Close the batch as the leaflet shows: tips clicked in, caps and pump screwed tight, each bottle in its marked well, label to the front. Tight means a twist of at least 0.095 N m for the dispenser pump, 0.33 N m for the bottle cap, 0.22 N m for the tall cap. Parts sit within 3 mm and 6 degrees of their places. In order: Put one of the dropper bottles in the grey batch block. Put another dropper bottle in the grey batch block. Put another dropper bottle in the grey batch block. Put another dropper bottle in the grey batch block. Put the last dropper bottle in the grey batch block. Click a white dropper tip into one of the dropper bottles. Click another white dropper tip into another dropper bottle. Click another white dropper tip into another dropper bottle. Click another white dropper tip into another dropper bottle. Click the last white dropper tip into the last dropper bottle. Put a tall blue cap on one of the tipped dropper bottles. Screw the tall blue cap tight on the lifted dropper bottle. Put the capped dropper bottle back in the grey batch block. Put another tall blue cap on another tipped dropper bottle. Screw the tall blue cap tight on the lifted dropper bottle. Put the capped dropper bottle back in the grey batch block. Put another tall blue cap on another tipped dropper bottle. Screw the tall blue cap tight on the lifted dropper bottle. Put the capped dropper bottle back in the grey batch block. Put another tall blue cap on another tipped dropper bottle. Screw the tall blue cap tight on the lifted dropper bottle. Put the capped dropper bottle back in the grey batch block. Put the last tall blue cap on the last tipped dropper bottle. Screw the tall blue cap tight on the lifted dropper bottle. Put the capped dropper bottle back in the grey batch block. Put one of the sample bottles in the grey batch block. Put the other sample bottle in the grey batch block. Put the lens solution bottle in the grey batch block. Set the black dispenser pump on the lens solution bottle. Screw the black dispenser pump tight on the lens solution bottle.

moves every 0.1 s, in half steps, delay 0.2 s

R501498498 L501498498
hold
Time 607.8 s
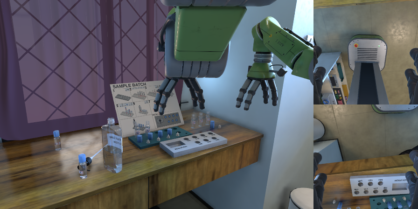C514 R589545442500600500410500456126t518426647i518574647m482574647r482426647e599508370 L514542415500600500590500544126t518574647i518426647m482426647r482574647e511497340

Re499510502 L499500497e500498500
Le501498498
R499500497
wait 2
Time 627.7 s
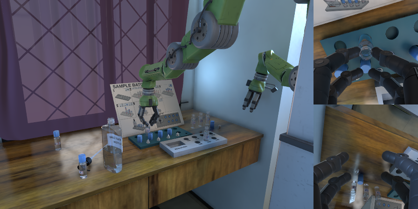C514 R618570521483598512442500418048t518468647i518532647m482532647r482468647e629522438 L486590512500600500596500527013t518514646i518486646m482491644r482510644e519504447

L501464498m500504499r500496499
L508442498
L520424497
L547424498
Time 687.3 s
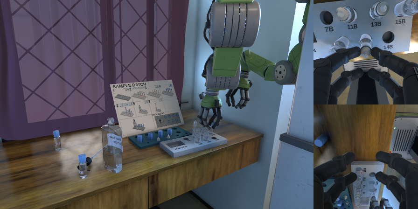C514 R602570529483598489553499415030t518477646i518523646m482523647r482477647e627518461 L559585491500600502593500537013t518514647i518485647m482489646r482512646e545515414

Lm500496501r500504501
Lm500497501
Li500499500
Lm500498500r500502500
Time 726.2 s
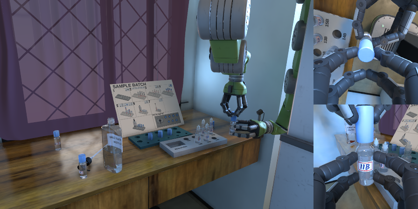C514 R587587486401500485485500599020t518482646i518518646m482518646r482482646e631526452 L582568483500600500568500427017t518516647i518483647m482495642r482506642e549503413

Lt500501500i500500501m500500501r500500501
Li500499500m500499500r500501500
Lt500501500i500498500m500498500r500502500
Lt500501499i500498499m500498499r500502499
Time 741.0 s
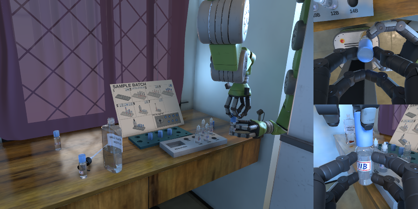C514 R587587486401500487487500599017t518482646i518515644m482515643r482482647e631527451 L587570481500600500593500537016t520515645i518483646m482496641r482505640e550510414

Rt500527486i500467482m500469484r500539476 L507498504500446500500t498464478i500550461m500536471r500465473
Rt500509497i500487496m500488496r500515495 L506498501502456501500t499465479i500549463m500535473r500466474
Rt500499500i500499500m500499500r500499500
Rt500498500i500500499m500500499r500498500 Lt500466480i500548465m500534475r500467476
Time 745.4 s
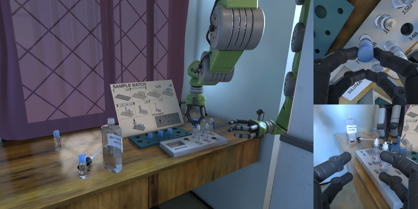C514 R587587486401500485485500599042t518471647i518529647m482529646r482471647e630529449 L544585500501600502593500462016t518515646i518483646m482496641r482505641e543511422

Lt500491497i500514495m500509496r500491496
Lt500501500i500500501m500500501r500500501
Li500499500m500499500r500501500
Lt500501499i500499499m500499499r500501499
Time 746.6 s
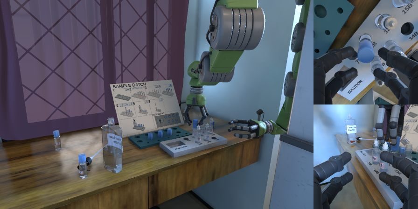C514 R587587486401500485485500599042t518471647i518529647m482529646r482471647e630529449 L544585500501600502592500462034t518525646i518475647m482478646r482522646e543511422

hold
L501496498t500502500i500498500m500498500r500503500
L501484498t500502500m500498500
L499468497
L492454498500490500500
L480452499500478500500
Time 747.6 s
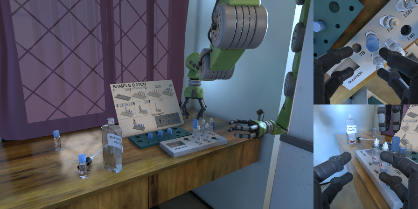C514 R587587486401500485485500599042t518471647i518529647m482529646r482471647e630529449 L539576500501600503597500476038t518527647i518473647m482473647r482527646e542509421

L393542501499428502500
L393542501499428502500
L393542501499426502500
L395540500499428502500
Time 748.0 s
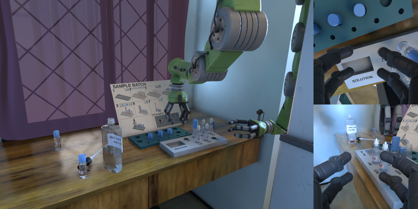C514 R587587486401500485485500599042t518471647i518529647m482529646r482471647e630529449 L518583500500600501597499525038t518527647i518473647m482473647r482527646e537511425

L411532500499440502500
L435524499501456503500
L464512499501476503500
hold
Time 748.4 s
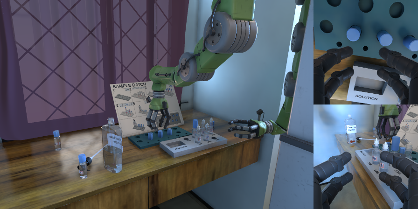C514 R587587486401500485485500599042t518471647i518529647m482529646r482471647e630529449 L497592500501600499573500568038t518527647i518473647m482473647r482527646e528512432

hold
hold
L501500498
hold
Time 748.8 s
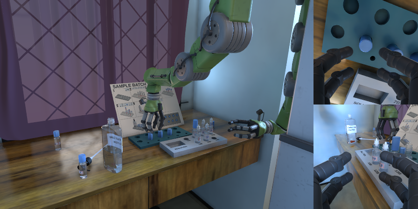C514 R587587486401500485485500599042t518471647i518529647m482529646r482471647e630529449 L493593500500600500566500576038t518527647i518473647m482473647r482527646e526512433

L498510499
L498528499
L498540499
L501540498
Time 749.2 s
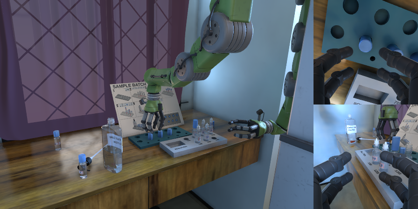C514 R587587486401500485485500599042t518471647i518529647m482529646r482471647e630529449 L493594500499600500566501575038t518527647i518473647m482473647r482527646e526512434

L501526498t500494500i500505500m500506500r500495500
L501512498t500490500m500510500r500490500
Lt500495500i500505500m500505500
Lt500495500i500506500m500505500r500496500
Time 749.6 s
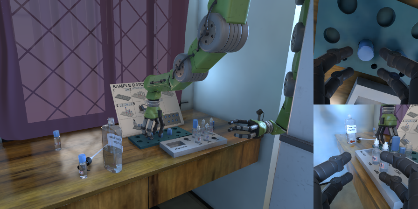C514 R587587486401500485485500599042t518471647i518529647m482529646r482471647e630529449 L493602500500600499566501575036t518526647i518474647m482474647r482526646e525513436

Li500505500m500503500r500497500
Lt500497499i500504499m500504499r500497499
Lt500490496i500513495m500514495r500486495
Lt500484493i500522490m500521490r500478490
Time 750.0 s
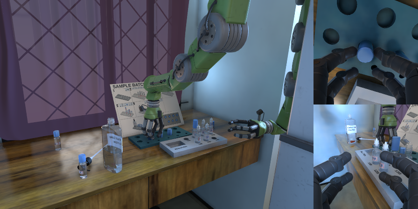C514 R587587486401500485485500599042t518471647i518529647m482529646r482471647e630529449 L492602500500600500566501575022t518518647i518480647m482482647r482518646e525513436

L501490498r500481492
L501474498500498500500t500486495i500520492m500510496r500490496
L507456499500480500500t500488496i500517494m500506498r500494498
L517442502500448500500t500489496i500515495m500505499r500496499
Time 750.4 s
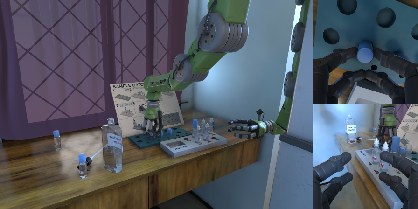C514 R587587486401500485485500599042t518471647i518529647m482529646r482471647e630529449 L492602500500600500566501575018t518516646i518482646m482494642r482505642e525513435

L534442505500422500500t500491497i500512496m500502500r500498500
L554450509500408500500t500494498i500509497m500499501r500501501
L567460511498404499500t500496498i500507498m500497501r500503501
L570464513498404499500t500496499i500505499m500496502r500504502
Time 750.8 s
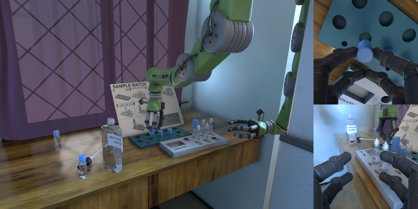C514 R587587486401500485485500599042t518471647i518529647m482529646r482471647e630529449 L496591501499600500538500592018t518516646i518482646m482493643r482506643e528513432

L569466515498404499500t500497499i500504499m500495502r500505502
L570466513501402498500t500497499i500503499
L569466512501402498500t500498499i500503499m500496501r500504501
L569466510501402498500i500502500
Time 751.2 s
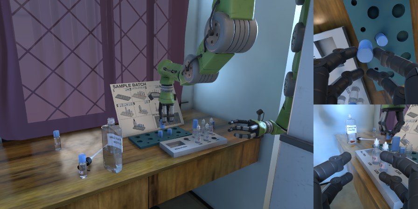C514 R587587486401500485485500599042t518471647i518529647m482529646r482471647e630529449 L510583504499600499470501595020t518517647i518481646m482490645r482510645e533514431

L569466510498402499500t500499500
L569466512498402499500t500496499i500506498m500502499r500498499
L569466512501404498500t500495498i500509497m500505498r500495498
L570464513501404498500i500508497m500504498
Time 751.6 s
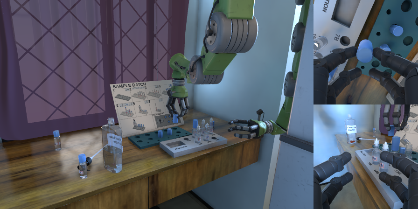C514 R587587486401500485485500599042t518471647i518529647m482529646r482471647e630529449 L524576507500600500415500553021t518517646i518480647m482486646r482513646e538514431

L570464513501404498500i500507498m500502499r500498499
L569466512499402497500t500495499
L567480511499404497500t500494499i500508498m500501500r500499500
L564496512500408500500t500494498i500509497m500502500r500498500
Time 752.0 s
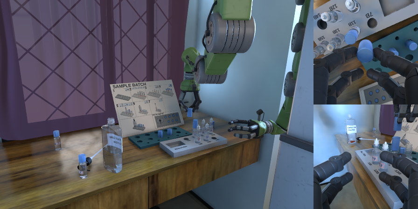C514 R587587486401500485485500599042t518471647i518529647m482529646r482471647e630529449 L539569510500600500401500486019t518516646i518481646m482490644r482509644e542514433

L549520506500416500500i500508498m500501500r500499500
L526538503501428498500t500496499i500506499m500499501r500502501
L509538500501450498500t500497499i500505499m500497501r500503501
L501520498501476498500t500498500i500504499m500496502r500504502
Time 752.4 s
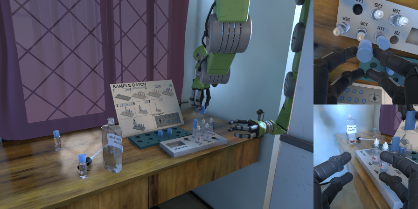C514 R587587486401500485485500599042t518471647i518529647m482529646r482471647e630529449 L552568513500600500430500428019t518516646i518481647m482491644r482508644e546515436

L499504497t500498499m500496501r500504501
Li500503499
hold
L500504496t500498499i500502499m500498500
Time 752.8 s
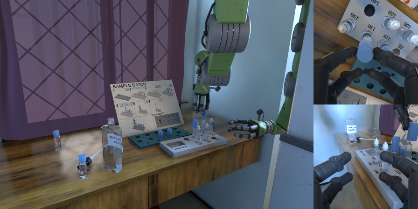C514 R587587486401500485485500599042t518471647i518529647m482529646r482471647e630529449 L553574513500600500449500414020t518517647i518481647m482488646r482512645e546517436

L498514492
L498524492t500497499i500505498m500501500r500499500
L498528495t500495499i500508498m500504499r500496499
L500528496t500493498i500510497m500507498r500494498
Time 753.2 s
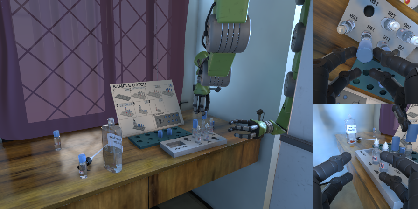C514 R587587486401500485485500599042t518471647i518529647m482529646r482471647e630529449 L553575512501600500448500414021t518517647i518480647m482485646r482513645e546517436

L499528497
L502522501500526500500t500495498i500507498m500502499r500499499
L506510506502572501500t500496499i500505499m500498501r500502501
L512504507502608501500t500497499i500504499m500496501r500504501
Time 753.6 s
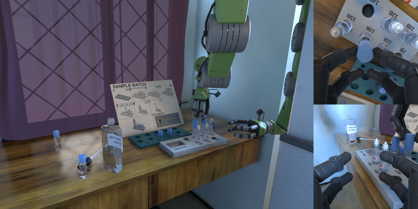C514 R587587486401500485485500599042t518471647i518529647m482529646r482471647e630529449 L553581512501600500448500414019t518516647i518481647m482491644r482509644e546518435

L515502506500620500500t500498499
L516502504500622500500i500503499m500497501r500503501
L516504500500622500500t500499499m500497501
Re500502500 L516502495500622500500t500497499i500505499m500501500r500499500e506486501
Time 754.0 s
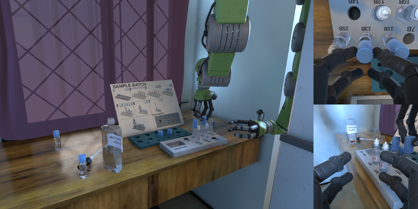C514 R587587486401500485485500599042t518471647i518529647m482529646r482471647e630529449 L555582514500600500407500463020t518516647i518481647m482488645r482511645e547517437

L516502491500622500500t500494498i500509497m500505498r500495498
L512492491500596500500t500491497i500513496m500509497r500491497
L507476492502550501500m500508497
L502454496i500511497m500504499r500496499
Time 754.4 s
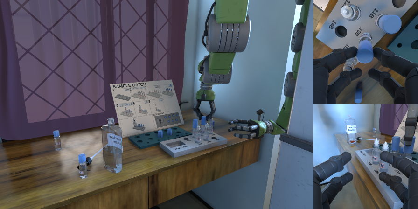C514 R587587486401500485485500599042t518471647i518529647m482529646r482471647e630529449 L559582514500600499412501548020t518516646i518481646m482488645r482511645e548514438

L500436496500500500500t500494498i500509497m500499500r500501500
L510422485t500496499i500507498m500497501r500503501
L526410464498496499500t500497499i500505498m500496501r500504501
L543414441500494500500i500504499m500496502r500505502
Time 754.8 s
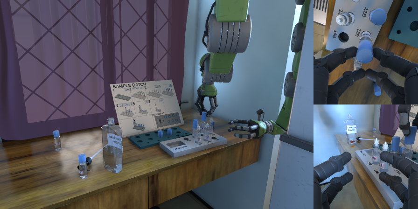C514 R587587486401500485485500599042t518471647i518529647m482529646r482471647e630529449 L560574513500600500425500566019t518516646i518481646m482493644r482507643e548513437

L557432424t500497499i500503499m500496501
L568462412497496501500t500498499m500497501r500503501
L573494407496496500500r500502501
L568522425498496499500
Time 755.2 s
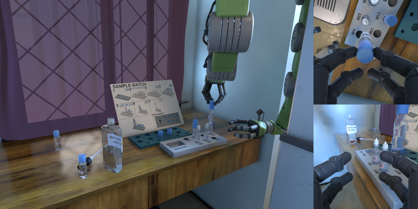C514 R587587486401500485485500599042t518471647i518529647m482529646r482471647e630529449 L568558503500600501423499564020t518517646i518481647m482488645r482511645e550511429

L560540460t500495499i500507498m500503499r500497499
L552544487498498499500t500494498i500509497m500505498r500495498
L543540500t500493498i500510497r500495498
L529528502t500495499i500508498m500502500r500498500
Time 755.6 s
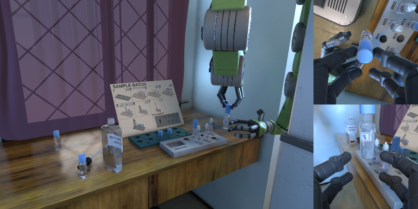C514 R587587486401500485485500599042t518471647i518529647m482529646r482471647e630529449 L582560489500600501422499562020t518517646i518481647m482487645r482513646e552514420

L513514500t500496499i500506499m500498501r500501501
L504502497t500497499i500505499m500497501r500503501
Li500504499m500496501r500503501
Lt500498499i500503499r500503501
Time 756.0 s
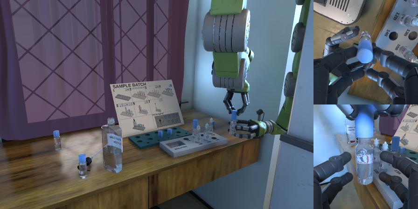C514 R587587486401500485485500599042t518471647i518529647m482529646r482471647e630529449 L588567490500600500422500562019t518516647i518481647m482491644r482509645e554516422

Lm500497501r500503501
hold
Li500503499
hold
